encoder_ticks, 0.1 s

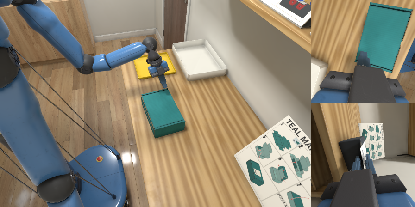R joints 82 16 43 -98 92 -31, 349 -550 76, 96 24 -11, 10 3 99, 17. L joints -5 15 92 22 -91 -77, 574 92 151, 22 -39 -89, -97 -12 -19, 0. Torso joints 767. Base. Camera 323 -628 867, 18 64 -75, 96 -28 -2
2982,2235,2537,928,3098,1694,17,1995,2223,3097,2297,1008,1168,0,767,0,0,2048

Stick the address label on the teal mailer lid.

2982,2236,2533,928,3098,1693,0,1995,2223,3096,2296,1008,1168,0,767,0,0,2048
